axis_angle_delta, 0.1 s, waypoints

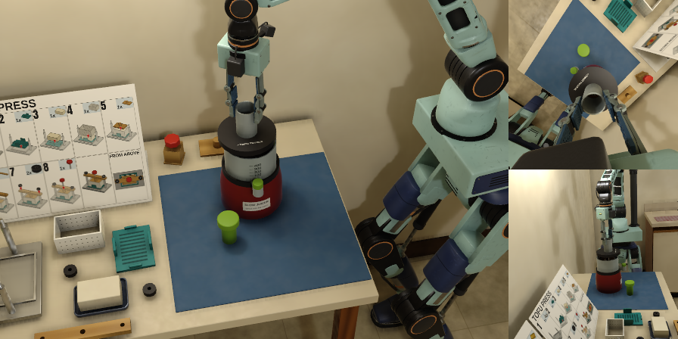R 522 -114 306, 0 0 -100, 76 -65 0, 46. Camera 837 1043 1320, -19 -68 -71, -96 29 -2

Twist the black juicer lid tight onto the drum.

position: -0.4 -0.2 -0.6; rotation: 0.97 0.10 0.22 0.5; gripper: 3.6
